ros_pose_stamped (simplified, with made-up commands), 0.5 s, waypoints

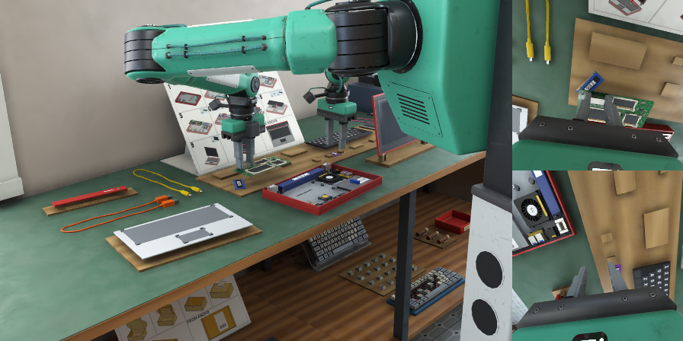R 617 -15 59, 0 0 -100, 96 27 0, 40. L 561 284 64, 0 0 -100, 36 -93 0, 25. Base. Camera -861 807 582, 88 -34 -34, -37 -93 -3
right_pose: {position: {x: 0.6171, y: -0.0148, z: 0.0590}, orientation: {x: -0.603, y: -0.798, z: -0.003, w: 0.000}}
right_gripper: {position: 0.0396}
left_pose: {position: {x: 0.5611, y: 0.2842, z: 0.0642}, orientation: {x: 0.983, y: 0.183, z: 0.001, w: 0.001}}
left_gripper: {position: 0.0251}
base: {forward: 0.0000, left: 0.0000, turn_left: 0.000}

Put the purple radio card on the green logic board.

right_pose: {position: {x: 0.6628, y: -0.0374, z: 0.0525}, orientation: {x: -0.627, y: -0.779, z: -0.002, w: 0.000}}
left_pose: {position: {x: 0.4597, y: 0.2291, z: 0.0498}, orientation: {x: 0.984, y: 0.178, z: -0.001, w: 0.001}}
left_gripper: {position: 0.0189}
base: {forward: 0.0000, left: 0.0003, turn_left: 0.000}
